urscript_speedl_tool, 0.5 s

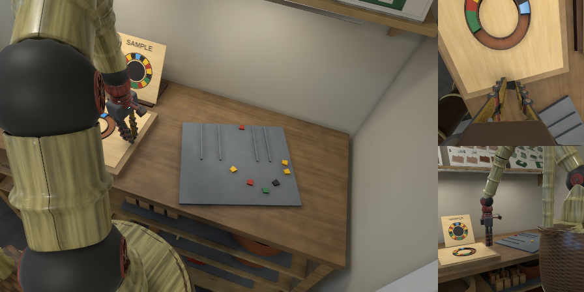R -220 810 702, 5 100 5, 49 -7 87, 21. Base. Camera 1768, 9 76 64, 99 -11 0

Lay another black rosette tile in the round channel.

speedl(in_tool([0.242, 0.059, 0.009, -0.06, 0.00, 0.23]), a=5)
rq_move(223)
set_base([0.000, 0.000, 0.000])
